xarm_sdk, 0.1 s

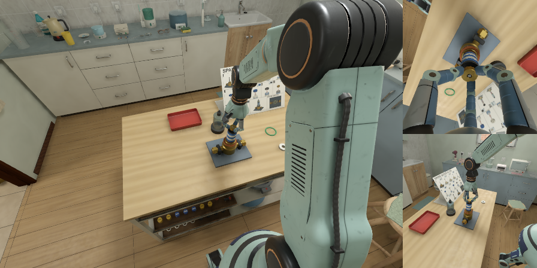R 480 -98 990, 0 0 -100, 100 9 0, 22, tips 0 -20 145, 17 9 145, -13 10 144. Base. Camera 44 187 1553, 60 -19 -77, -30 -96 0
arm.set_servo_cartesian([480.3, -97.8, 990.3, 179.9, 0.1, 94.9])
arm.set_gripper_position(129)
arm.move_thumb(0.0, -20.3, 145.0)
arm.move_index(17.2, 9.0, 145.0)
arm.move_middle(-13.0, 10.4, 144.2)
base.move(0.0, 0.0, 0.0)

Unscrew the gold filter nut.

arm.set_servo_cartesian([478.5, -96.3, 991.4, 180.0, 0.3, 123.8])
arm.set_gripper_position(42)
arm.move_thumb(0.0, -0.9, 134.7)
arm.move_index(-6.0, -10.2, 127.3)
arm.move_middle(6.0, -4.4, 131.2)
